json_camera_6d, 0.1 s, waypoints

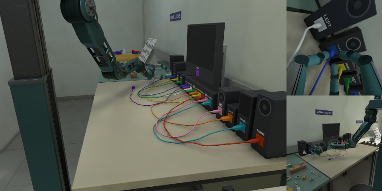R 152 -142 1409, 96 14 24, 27 -31 -91, 28, tips 0 -22 152, 19 11 153, -20 11 153. Base. Camera 1210, -3 -95 -30
{"arm": {"position": [0.152, -0.142, 1.409], "rotation": [0.051, -0.941, 0.334, 0.271, -0.309, -0.912], "gripper": 0.028, "thumb": [0.000, -0.022, 0.152], "index": [0.019, 0.011, 0.153], "middle": [-0.020, 0.011, 0.153]}, "base": [0.000, 0.000, 0.000]}

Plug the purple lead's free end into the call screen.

{"arm": {"position": [0.126, -0.160, 1.399], "rotation": [0.062, -0.945, 0.321, 0.471, -0.256, -0.844], "gripper": 0.029, "thumb": [0.000, -0.022, 0.153], "index": [0.019, 0.011, 0.153], "middle": [-0.019, 0.012, 0.153]}, "base": [0.000, 0.000, 0.000]}
